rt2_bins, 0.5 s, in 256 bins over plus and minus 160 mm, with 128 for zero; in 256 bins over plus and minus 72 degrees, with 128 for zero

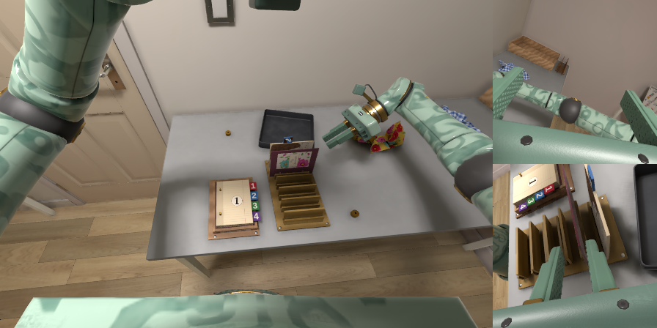R 539 -253 150, -20 76 -62, 97 6 -24, 26. L 354 -117 575, 15 -99 -7, -96 -16 23, 110. Base. Head 0 54. Camera 129 0 595, 59 0 -81, 0 -100 0

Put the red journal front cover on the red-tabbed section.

0 130 127 126 126 127 132 196 128 128 128 128 128 128 0 128 128 128 128 128
